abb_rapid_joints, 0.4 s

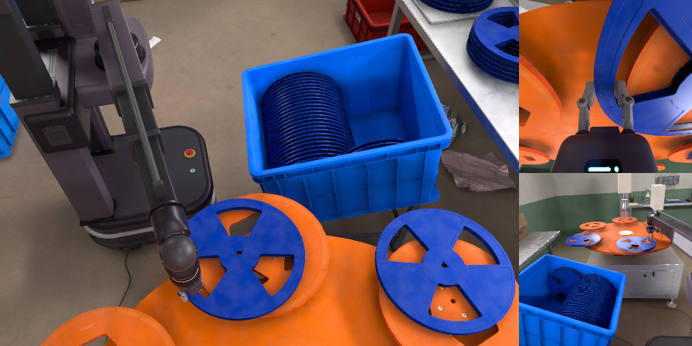R joints 82 154 179 0 -90 -21, 168 -805 777, 0 0 -100, 87 49 0, 29. Torso joints 472. Camera 242 -1259 1809, 12 59 -80, 98 -21 -1
MoveAbsJ [81.6,153.8,178.9,-0.1,-89.8,-21.1], vmax, fine, tool0;
g_MoveTo 28.5;
Set_torso [472.0];

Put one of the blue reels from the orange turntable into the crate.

MoveAbsJ [83.4,141.6,166.5,-0.1,-89.7,-22.8], vmax, fine, tool0;
g_MoveTo 50.6;
